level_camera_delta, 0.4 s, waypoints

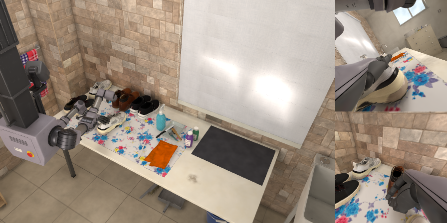R -479 1430 1840, -44 88 17, 37 1 93, 0, tips 10 44 122, 21 49 125, 5 43 68, -12 41 60, -27 39 55. L -527 1545 1636, 40 87 -29, -83 48 28, 30, tips 56 -103 74, 30 -143 97, 5 -153 102, -20 -145 97, -44 -121 86. Base. Camera 2333, 1 64 77, 100 -2 0

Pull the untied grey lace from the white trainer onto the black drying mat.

R532500451490517496505t501488501i501513502m500500505r500499505l500499504 L493515497498499507485t496499500i496509509m500500500r504511511l502502504 B500500500
